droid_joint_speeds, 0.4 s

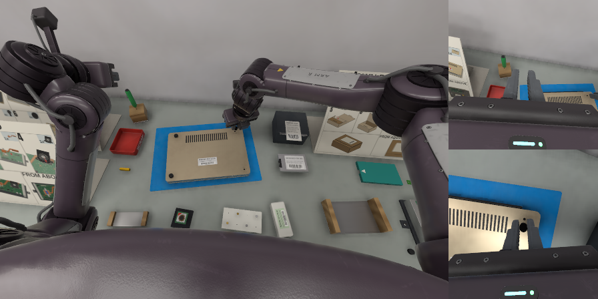R joints 88 13 -106 76 -59 -10 -52, 580 6 72, 28 13 -95, 42 -91 0, 12. L joints 15 26 -2 136 65 -107 138, 499 332 332, 78 8 -62, 10 -99 0, 14. Torso joints 743. Base. Camera 124 8 639, 52 5 -85, 9 -100 0

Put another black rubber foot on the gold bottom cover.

[-0.07, -0.07, -0.04, -0.15, 0.08, 0.01, -0.07, 1.00, 0.00, 0.00, 0.00, 0.00, 0.00, 0.00, 0.00, 0.87, 0.000, 0.000, 0.000, 0.000]
